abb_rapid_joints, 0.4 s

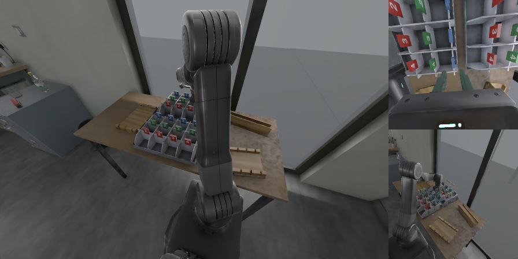R joints -34 31 83 0 65 -57, 503 218 205, 1 0 -100, 100 1 1, 31. Torso joints 448. Base. Head 19 46. Camera -93 27 690, 66 23 -72, 33 -95 0
MoveAbsJ [-33.8,31.1,83.2,-0.1,65.4,-56.6], vmax, fine, tool0;
g_MoveTo 31.3;
Set_torso [447.9];
Set_base [0.0,0.0,0.0];
Set_head [19.0,46.0];

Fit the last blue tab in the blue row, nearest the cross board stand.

MoveAbsJ [-33.9,30.8,82.9,-0.1,66.0,-56.5], vmax, fine, tool0;
